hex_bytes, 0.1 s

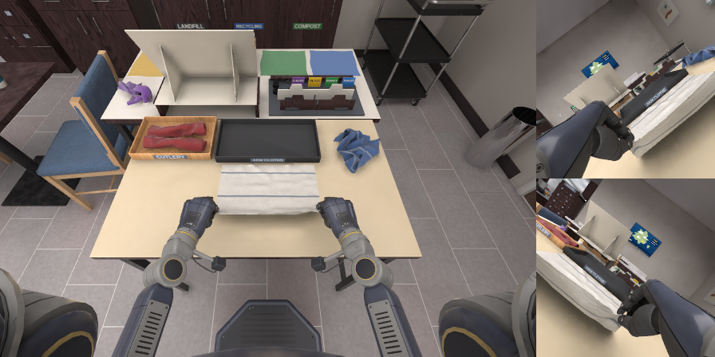R 159 622 307, -12 83 54, -17 -56 81, 0, tips 15 42 124, 22 53 126, 4 45 124, -13 47 122, -27 49 110. L -158 621 308, 11 83 55, -17 56 -81, 0, tips 12 -40 124, 20 -45 124, 4 -48 126, -13 -47 122, -27 -49 110. Base. Head 0 56. Camera 707, 0 83 56, 100 0 0

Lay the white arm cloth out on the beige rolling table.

81B7548147F17FD7FEFFF80080080080080080080080080080080080080080080081B8A780E8107FE802FF7800800800800800800800800800800800800800800800800800800800800
